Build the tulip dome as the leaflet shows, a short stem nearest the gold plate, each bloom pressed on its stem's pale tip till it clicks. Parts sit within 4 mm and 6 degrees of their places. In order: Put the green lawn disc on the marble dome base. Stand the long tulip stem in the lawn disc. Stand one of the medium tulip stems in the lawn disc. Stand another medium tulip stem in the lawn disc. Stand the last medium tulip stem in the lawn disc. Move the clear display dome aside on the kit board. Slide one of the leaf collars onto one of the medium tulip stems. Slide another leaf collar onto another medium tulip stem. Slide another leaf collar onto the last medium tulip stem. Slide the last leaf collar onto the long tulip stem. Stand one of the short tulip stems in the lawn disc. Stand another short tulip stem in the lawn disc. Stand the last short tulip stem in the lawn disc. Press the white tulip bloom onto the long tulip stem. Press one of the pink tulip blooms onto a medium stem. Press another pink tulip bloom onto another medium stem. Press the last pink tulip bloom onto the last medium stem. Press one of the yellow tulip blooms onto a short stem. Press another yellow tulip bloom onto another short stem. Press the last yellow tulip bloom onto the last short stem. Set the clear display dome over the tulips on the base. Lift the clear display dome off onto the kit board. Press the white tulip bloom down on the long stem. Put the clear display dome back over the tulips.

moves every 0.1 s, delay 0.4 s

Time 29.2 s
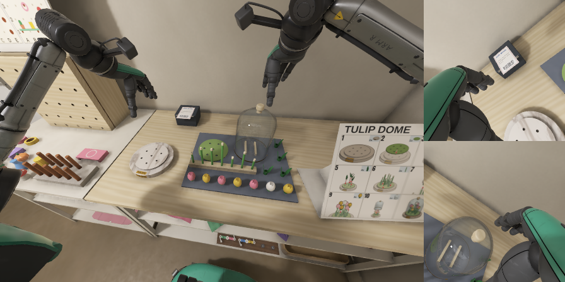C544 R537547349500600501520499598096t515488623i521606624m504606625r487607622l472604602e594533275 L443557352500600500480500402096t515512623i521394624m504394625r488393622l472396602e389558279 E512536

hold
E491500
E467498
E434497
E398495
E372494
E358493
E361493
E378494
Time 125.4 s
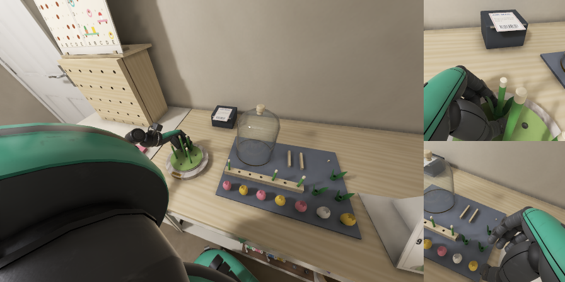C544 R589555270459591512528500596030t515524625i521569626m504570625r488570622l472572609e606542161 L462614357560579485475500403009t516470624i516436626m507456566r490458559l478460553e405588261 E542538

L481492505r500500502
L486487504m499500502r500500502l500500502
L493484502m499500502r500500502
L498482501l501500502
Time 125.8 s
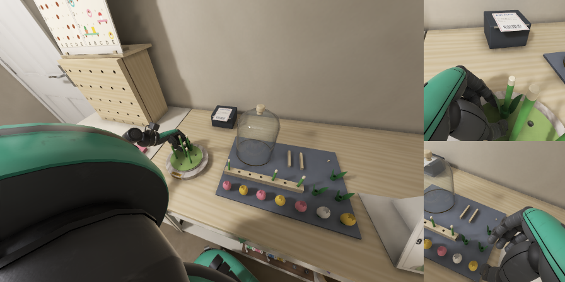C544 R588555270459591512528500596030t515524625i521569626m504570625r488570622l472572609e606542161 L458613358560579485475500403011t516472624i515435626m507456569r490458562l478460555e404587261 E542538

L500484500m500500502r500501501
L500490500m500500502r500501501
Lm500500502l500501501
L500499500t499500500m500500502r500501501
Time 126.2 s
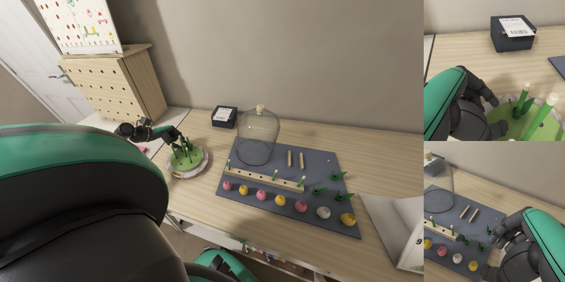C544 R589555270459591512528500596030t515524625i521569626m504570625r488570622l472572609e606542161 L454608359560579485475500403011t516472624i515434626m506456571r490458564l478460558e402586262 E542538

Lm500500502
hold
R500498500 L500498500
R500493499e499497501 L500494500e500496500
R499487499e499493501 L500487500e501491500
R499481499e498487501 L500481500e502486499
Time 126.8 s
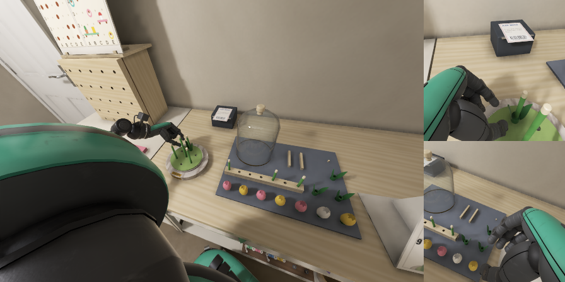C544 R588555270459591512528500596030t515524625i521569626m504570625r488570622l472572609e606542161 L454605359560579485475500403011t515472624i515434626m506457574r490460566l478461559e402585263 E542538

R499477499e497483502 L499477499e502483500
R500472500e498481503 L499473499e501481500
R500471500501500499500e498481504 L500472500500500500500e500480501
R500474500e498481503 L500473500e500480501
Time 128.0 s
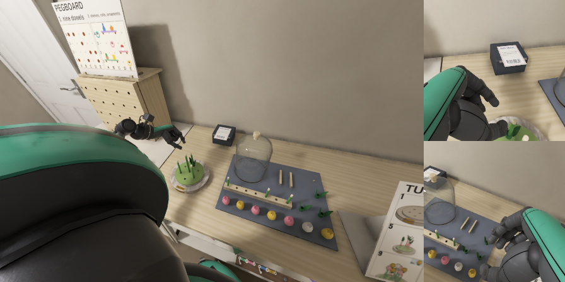C541 R595555276460591513529499596030t515524625i521569626m504570625r488570622l472572609e610549170 L461605366560579485475501403011t515472624i515434626m506457574r490460566l478461559e409591271 E542538

R501478500e498479501 L500478500e501479500
R501478500e498479501 L500478500e501479500
R500479500e498480501 L500479500e501479500
R499479500e498479501 L500478500e502479500
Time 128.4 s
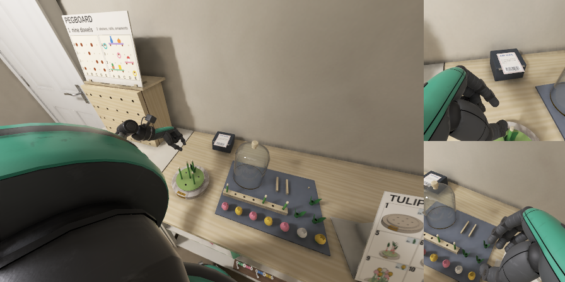C540 R596556278460591513529499596030t515524625i521569626m504570625r488570622l472572609e611550172 L462606368560579485474501403011t515472624i515434626m506457574r490460566l478461559e411593273 E542538

R500478500e499478501 L500478500e502479500
R501480500e499479501 L500479500e502480500
R501484500e498482500 L500484500e502481499
R500489500e498486500 L500489500e503485498
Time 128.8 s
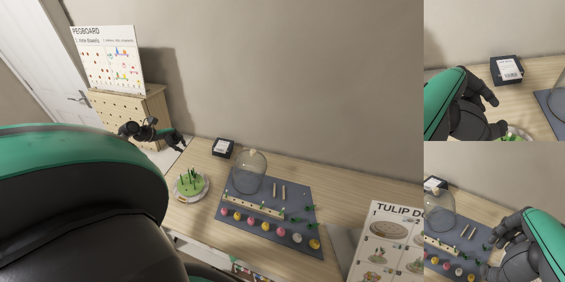C539 R598557280460591513529499596030t515524625i521569626m504570625r488570622l472572609e611552174 L464607370560579485474500403011t515472624i515434626m506457574r490460566l478461559e413594275 E542538

Le503493499
hold
hold
hold
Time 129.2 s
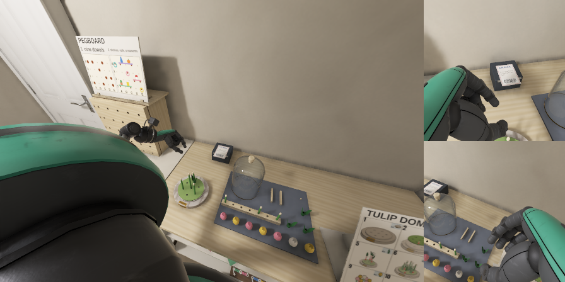C539 R599559281460591513529499596030t515524625i521569626m504570625r488570622l472572609e612553175 L465609371560579485474501403011t515472624i515434626m506457574r490460566l478461559e414595276 E542538

hold
hold
R500499500 L501499500
L506499500
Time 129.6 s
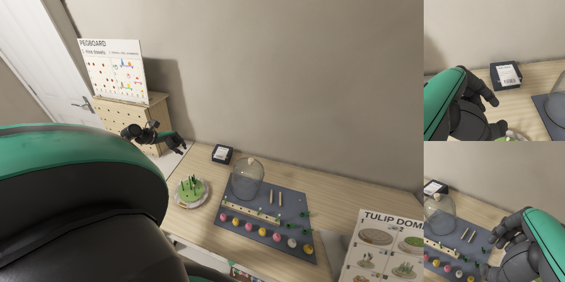C539 R599560281460591513529499596030t515524625i521569626m504570625r488570622l472572609e611554175 L465610371560579485474500403011t515472624i515434626m506457574r490460566l478461559e415596275 E542538

R500499500499500500500 L514500499499501500500
L525501498498503500500
L535502497497505500500e509504512
L545502496497506499500e513505516
L553501493496506499500e515506518
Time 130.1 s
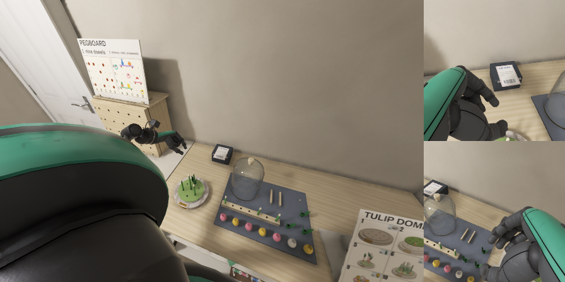C539 R599559281460591513529499596030t515524625i521569626m504570625r488570622l472572609e612554175 L466610371560579484474500403011t515472624i515434626m506457574r490460566l478461559e415596276 E542538

L561499489496507500500e515505520
L566497485497508501500
L570495481498509501500
L571494476498510502500
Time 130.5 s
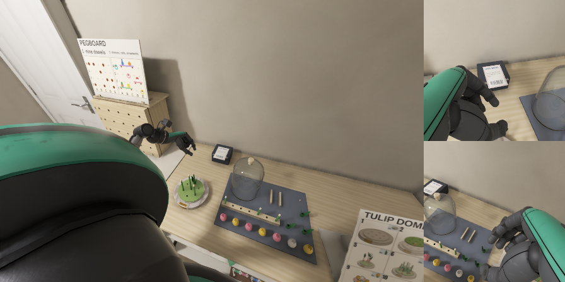C539 R599559281460591512529500596030t515524625i521569626m504570625r488570622l472572609e612554175 L481611369559577477468497405011t515472624i515434626m506457574r490460566l478461559e419598282 E542538

L571493471499510503500
L569492467500509504500e522498527
L566492463502509504500e521496527
L560492460503509504500e520493528
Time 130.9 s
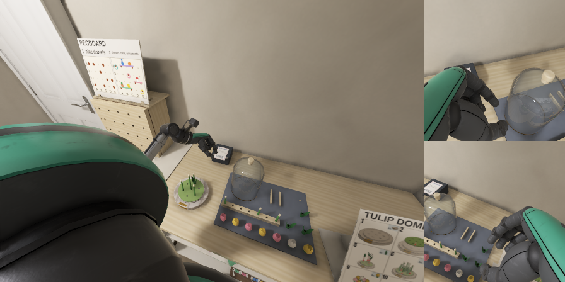C539 R599559281460591512529500596030t515524625i521569626m504570625r488570622l472572609e612554175 L507610363555577467457492410011t515472624i515434626m506457574r490460566l478461559e427599292 E542538

L554494459505508505500e520492526
L547495459506507505500e520490525
L540497459506506505500e518489524
L533500460506505504500e516489522
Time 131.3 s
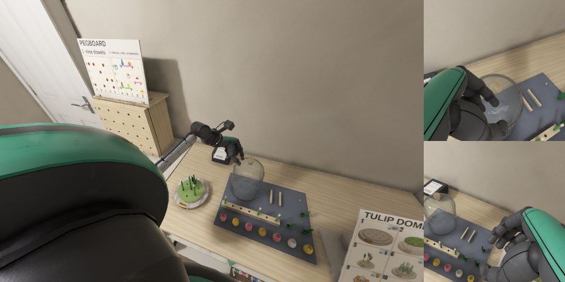C539 R599559281460591512529500596030t515524625i521569626m504570625r488570622l472572609e612554175 L534607349545580461446490416011t515472624i515434626m506457574r490460566l478461559e435598303 E542538

L526502464507504504500e514488520
R500499500 L520503468507504504500e513487518
L514504472507503504500e511487516
L510506476506503503500e508488514
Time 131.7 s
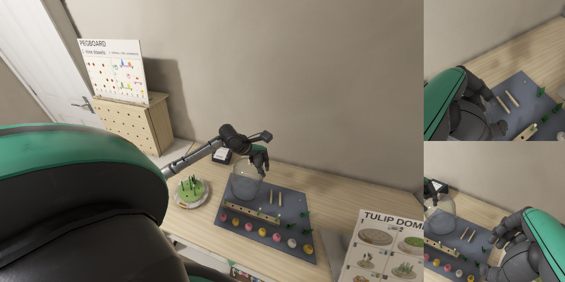C539 R599560281460591512529500596030t515524625i521569626m504570625r488570622l472572609e612554175 L552606333535586464439492421011t515472624i515434626m506457574r490460566l478461559e443593313 E542538

L507506479506502502500e506489512
L504506484505502502500e505490511
L502505488504501501500e504492508
L501504491502501501500e503494506
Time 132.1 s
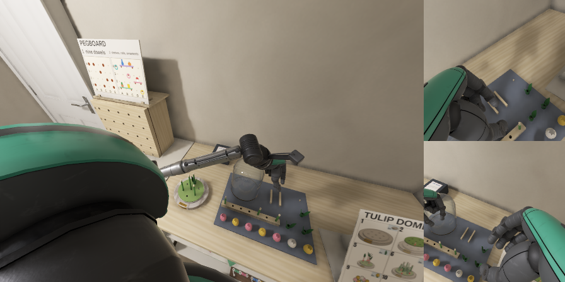C539 R599560281460591512529500596030t515524625i521569626m504570625r488570622l472572609e611554175 L559608321529591471436496423011t515472624i515434626m506457574r490460566l478461559e447589319 E542538

L501502494502501501500e502496504
hold
L500500499500500500500
hold
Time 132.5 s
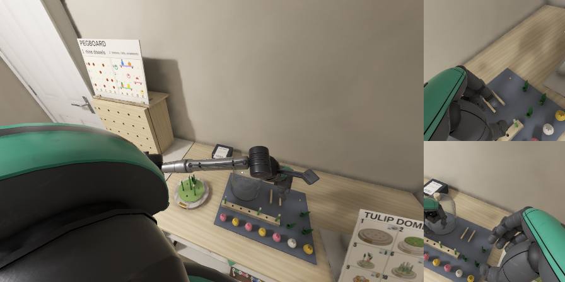C539 R599560281460591512529500596030t515524625i521569626m504570625r488570622l472572609e612554175 L561610315526594477434500425011t515472624i515434626m506457574r490460566l478461559e449585323 E542538

hold
hold
L505508502499498499500t500501500i500499500
L512518506498495498500
L520531509497492496500
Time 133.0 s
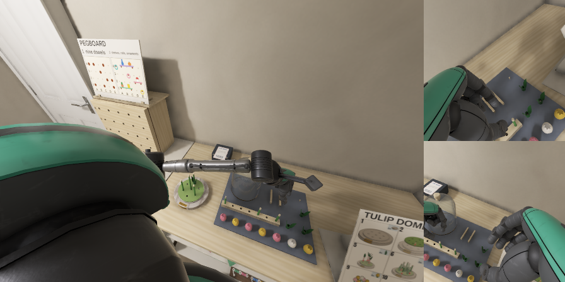C539 R599559281460591512529500596030t515524625i521569626m504570625r488570622l472572609e612554175 L561611314526594477434500425011t515472624i515434626m506457574r490460566l478461559e450585323 E542538

L526539512496489494500
L529545513496488493500
L530546514496488493500
L529546513497488493500e522517480
L529545513497487493500e525516479
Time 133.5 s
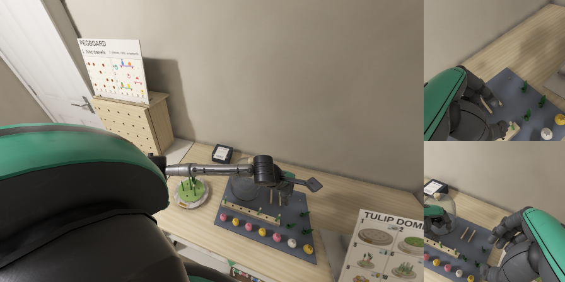C539 R599559281460591512529500596030t515524625i521569626m504570625r488570622l472572609e612554175 L567619316531592476440500420013t515473624i515434626m506457574r490460566l478461559e453590319 E542538

L530545513497487493500e528515477
L530546513497487492500e532514474
L530545513498487492500e535511473
L528543512499487493500e537507473
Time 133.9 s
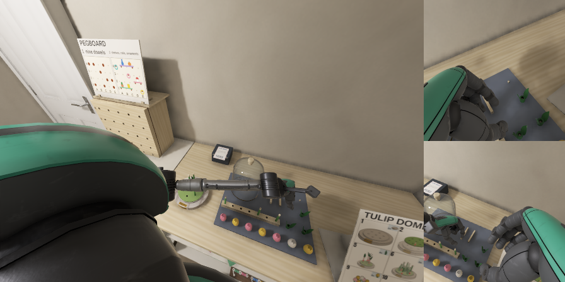C539 R599559281460591512529500596030t515524625i521569626m504570625r488570622l472572609e612554175 L579637322543588477453500411013t515473624i515433626m506457574r490460566l478461559e462597311 E542538

L522534509499490494500e533503477
L515524506499493496500e525500483
L508511504500496497500
L503504502
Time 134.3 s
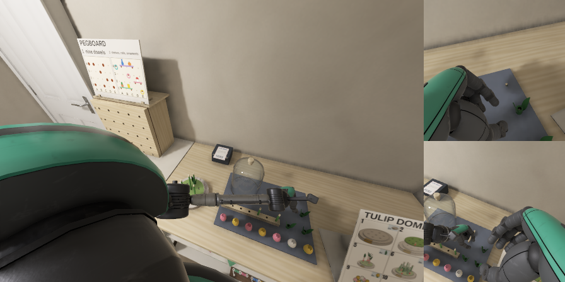C539 R599559281460591512529500596030t515524625i521569626m504570625r488570622l472572609e612554175 L592655327555582482469499405013t515473624i515433626m506457574r490460566l478461559e476601301 E542538

hold
hold
hold
L505506499
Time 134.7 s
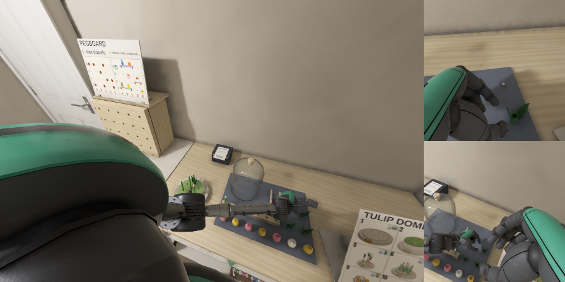C539 R599560281460591512529500596030t515524625i521569626m504570625r488570622l472572609e611554175 L598663330560579486477500403013t515473624i515433626m506457574r490460566l478461559e483601297 E542538

L510514498500499501500
L515519497
L516520496500499500500e533487491
L514518496500499500500e532484494
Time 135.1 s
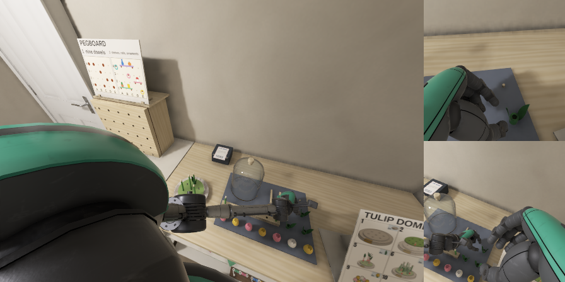C539 R599559281460591512529500596030t515524625i521569626m504570625r488570622l472572609e612554175 L598664330560579486478500403013t515473624i515433626m506457574r490460566l478461559e484601296 E542538

L510514498e529484496
L505507500
L502502500
hold
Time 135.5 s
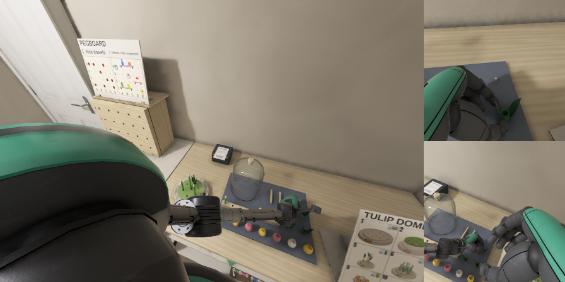C539 R599560281460591512529500596030t515524625i521569626m504570625r488570622l472572609e611554175 L604672328560579487479500402013t515473624i515433626m506457574r490460566l478461559e496596293 E542538

Lt500497500i500504500
Lt500495500i500506500
Lt500495500i501506500
Lt500495500i501507500
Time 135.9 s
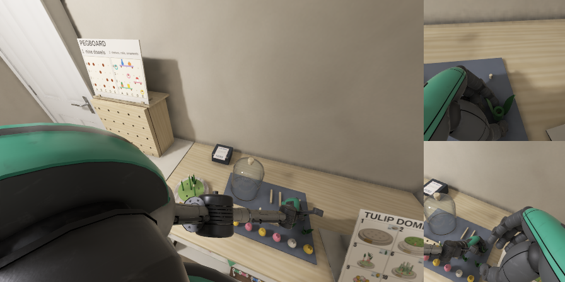C539 R599559281460591512529500596030t515524625i521569626m504570625r488570622l472572609e612554175 L606674328560579487479500402013t515473624i515433626m506457574r490460566l478461559e501594292 E542538

Lt500495500i501507500
Lt499499499i500503499
Lt500495498i501506497m500500499r500500499l501500500
Lt500491497i501510496m500500497r500500497l501500497
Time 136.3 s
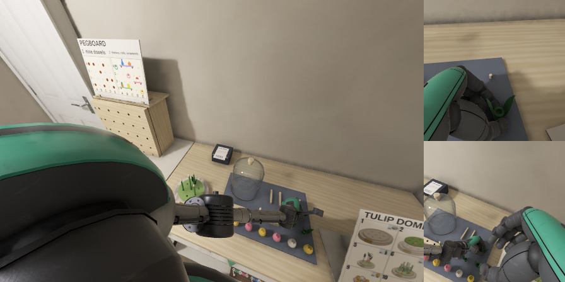C539 R599559281460591512529500596030t515524625i521569626m504570625r488570622l472572609e612554175 L606674328560579487479500402005t516468625i516439626m506457574r490460566l478461559e501594292 E542538

Lt500493498i501506498
Lt500495499i500505499m500500497r500500497
Lm500500497r500500497l500500498
Lm500500497l500499498
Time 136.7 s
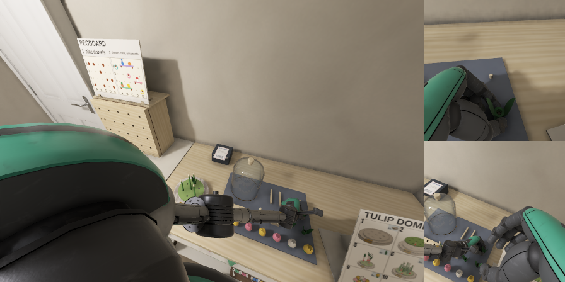C539 R599559281460591512529500596030t515524625i521569626m504570625r488570622l472572609e612554175 L606674328560579487479500402003t515467624i516441625m506456573r490460565l479461559e501594292 E542538

Lm500500497r500499498
hold
L500495501
L500486501e487504511
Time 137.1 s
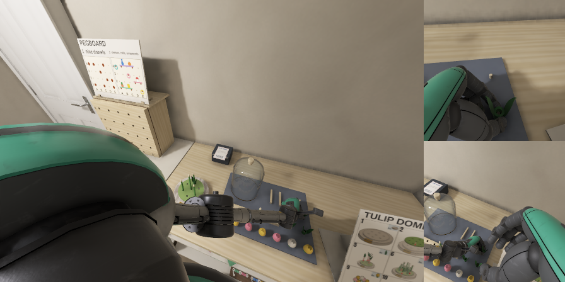C539 R599559281460591512529500596030t515524625i521569626m504570625r488570622l472572609e612554175 L606674328560579487479500402003t515467624i516441626m506456569r490460561l478460555e501594292 E542538

L495479502500499500500e475508517
L485476502500497500500e465512518
L471476503500494500500i501506498m500500499r500499499e455515516
L460473504500492500500t501494498i501507497m500500498r500499498l500500499e448515515
L453472505500490500500t501492498i501508497l500499498e446514509
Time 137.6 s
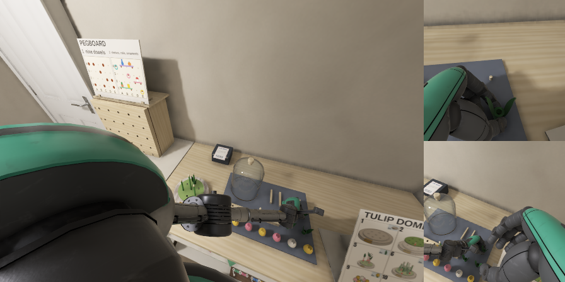C539 R599559281460591512529500596030t515524625i521569626m504570625r488570622l472572609e611554175 L605671328560579487479500402004t515467624i516441626m506456568r490459561l478460555e496595296 E542538

L450472506500490500500t501491497i501508497m500500497r500499498e448511504
L451471507500490499500t502490497i502509497r500499498l500499498e451507502
L451471507500489499500t502489497i502510497m500499498r500499498e454502503
L451471507500489500500m500499498e457499504
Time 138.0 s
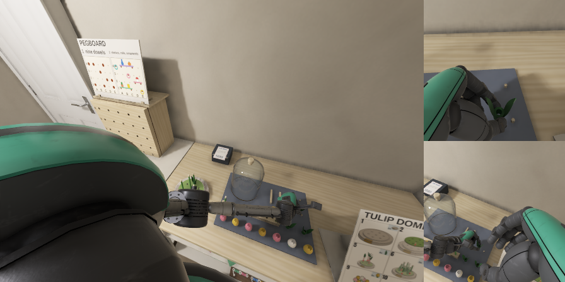C539 R599559281460591512529500596030t515524625i521569626m504570625r488570622l472572609e612554175 L593660330560579493488500401004t515468624i516442625m506456567r490459559l478460554e476601301 E542538

L451471507500489500500r499499499l500500499e458497503
L451472508501489500500i501511496e460495502
L450473508501489500500e461492502
L450473508500489500500e461489502
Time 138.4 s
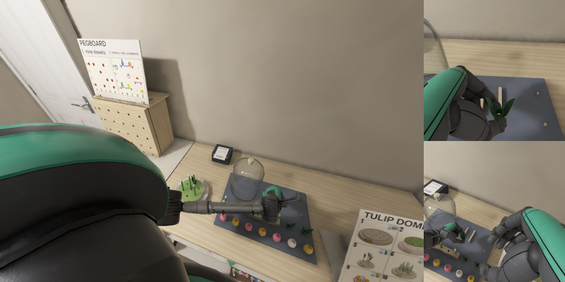C539 R599559281460591512529500596030t515524625i521569626m504570625r488570622l472572609e612554175 L573649332561579501503500400003t515467624i516442625m506455564r490458557l478458552e457603302 E542538

L449476508500489500500e461487501
L447481508500489500500e460485500
L445486508500489500500e459481500
L445493509500488500500e459478499
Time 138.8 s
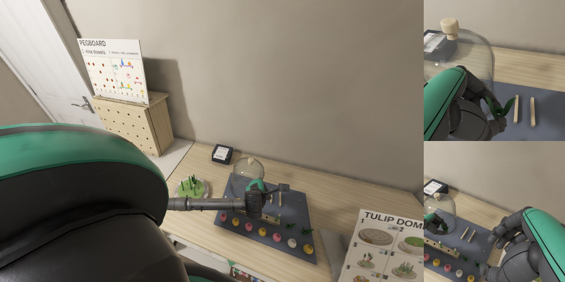C539 R599559281460591512529500596030t515524625i521569626m504570625r488570622l472572609e612554175 L554638335560579511517500401003t516467624i516442625m507455563r489457556l478458551e441600303 E542538

L445502509501488500500e460475498
L444509509501489500500e462472498
L444512508501489500500e464468499
L445512508500489500500
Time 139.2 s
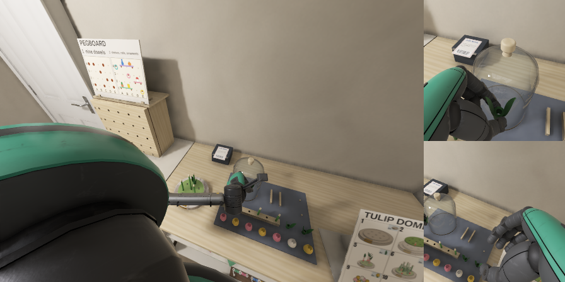C539 R599559281460591512529500596030t515524625i521569626m504570625r488570622l472572609e612554175 L532631338558579519531500405003t516467624i516442625m507455563r489457556l478458551e425592303 E542538

L445511508500489500500
L445512508500489500500
L445512508500489500500e477468497
L446512508500490500500e478477484
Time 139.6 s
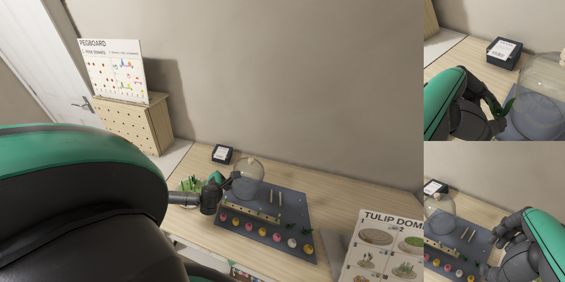C539 R599559281460591512529500596030t515524625i521569626m504570625r488570622l472572609e612554175 L510634341555579528545500411003t516467624i516442625m507455563r489457556l478458551e410580302 E542538

L447512507500490500500e478487470
L453510506500490501500e480495463
L463508504500492501500e486501464
L476505503t501490497i501509497r500500499e492503474
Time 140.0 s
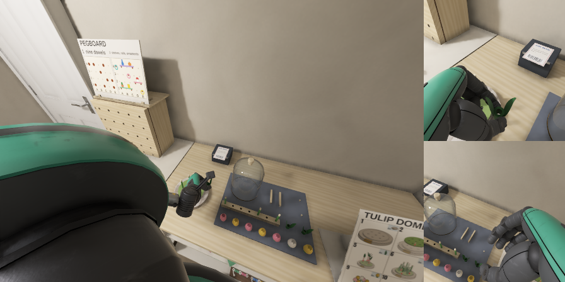C539 R599559281460591512529500596030t515524625i521569626m504570625r488570622l472572609e612554175 L488639344550579535558499418003t516467624i516442625m507455563r489457556l478458551e400566301 E542538

L489502501501498500500t501494498i501506498e496502486
Lt501496499i501504499m500500501r500501501l501500501
Lm500501502r500501502l501501502
Lm500501503
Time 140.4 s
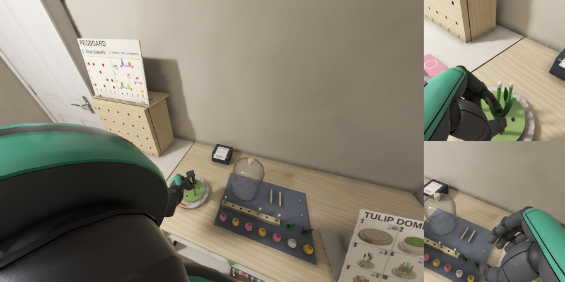C539 R599559281460591512529500596030t515524625i521569626m504570625r488570622l472572609e612554175 L471643347546579541567500426003t516467624i516442625m507455563r489457556l478458551e395565288 E542538

Lr500500502
hold
hold
L501500499
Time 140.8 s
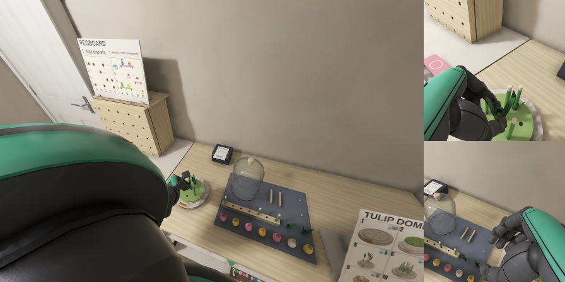C539 R599559281460591512529500596030t515524625i521569626m504570625r488570622l472572609e612554175 L469643347545579542568500426004t516467624i516441626m507456564r490458558l478459552e394565286 E542538

hold
hold
hold
L501500501
L503501502e502506497
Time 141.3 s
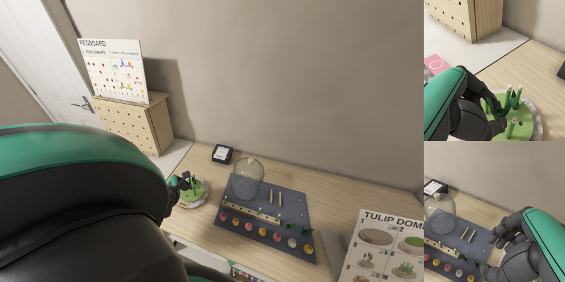C539 R599559281460591512529500596030t515524625i521569626m504570625r488570622l472572609e612554175 L469643347545579542568500426004t516467624i516441626m507456566r490458559l478460553e394565286 E542538

L504501503e503510493
L505501503e503511491
L505501502e503511492
L505501502e504511493
L505501503e504512492
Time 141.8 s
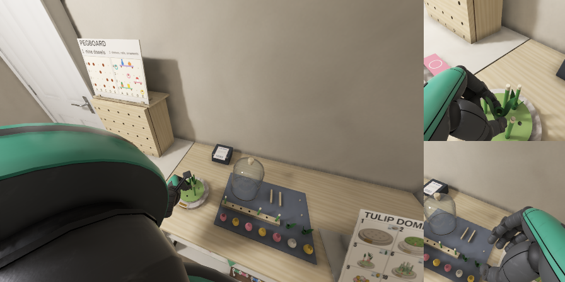C539 R599559281460591512529500596030t515524625i521569626m504570625r488570622l472572609e612554175 L470643348545579542568500426004t516467624i516441626m507456566r490458559l478460553e395568285 E542538

L505500503e504511492
L505501503e504510494
L505501503
L505502502
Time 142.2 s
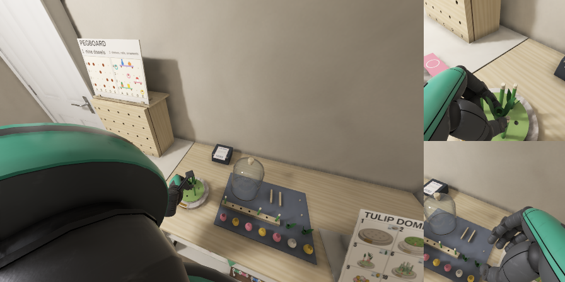C539 R599559281460591512529500596030t515524625i521569626m504570625r488570622l472572609e612554175 L472644349545579542568500426004t516467624i516441626m507456566r490458559l478460553e396572282 E542538

L504503502
L502504501
L501505501
L500506500
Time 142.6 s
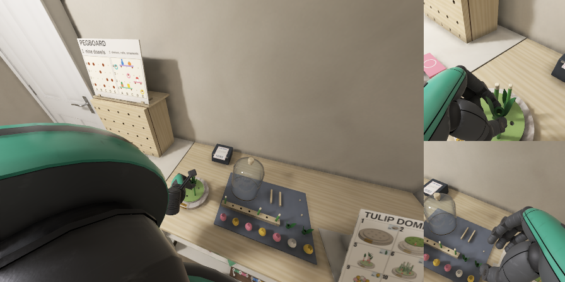C539 R599559281460591512529500596030t515524625i521569626m504570625r488570622l472572609e612554175 L474644350545579542568500426004t516467624i516441626m507456566r490458559l478460553e398575281 E542538

L500506500
hold
L500502500
hold
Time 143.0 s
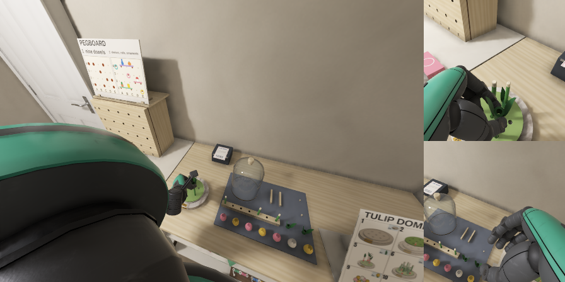C539 R599559281460591512529500596030t515524625i521569626m504570625r488570622l472572609e612554175 L475646350545579542568500426004t516467624i516441626m507456566r490458559l478460553e399577281 E542538

hold
hold
L500504499500497500500
L500508499500495500500
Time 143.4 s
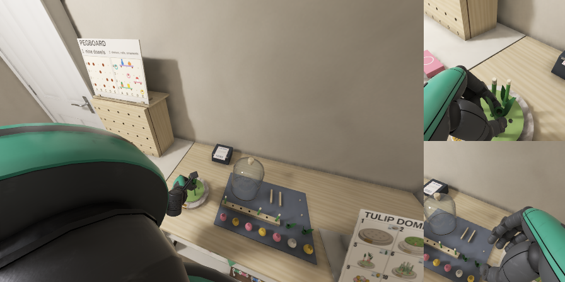C539 R599559281460591512529500596030t515524625i521569626m504570625r488570622l472572609e612554175 L475648350545579542568500426004t516467624i516441626m507456566r490458559l478460553e399577280 E542538

L500511499500493500500
L500512499500492501500e511515496
L501516499500493500500e513516497
L501520499500494500500e513516496
L500526499e513516495
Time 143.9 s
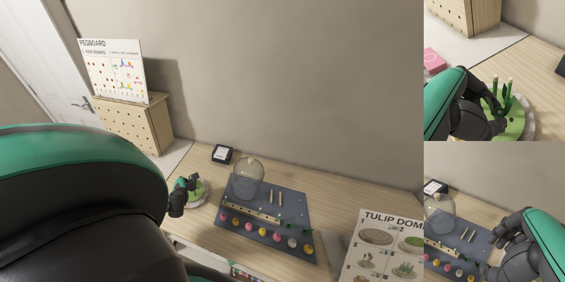C539 R599559281460591512529500596030t515524625i521569626m504570625r488570622l472572609e612554175 L475650350543579544572500430004t516467624i516441626m507456566r490458559l478460553e401581279 E542538

L500528500500498500500e512514496
L500527500e511511498
L500522499
L500513499t501495499m500500501l501500501
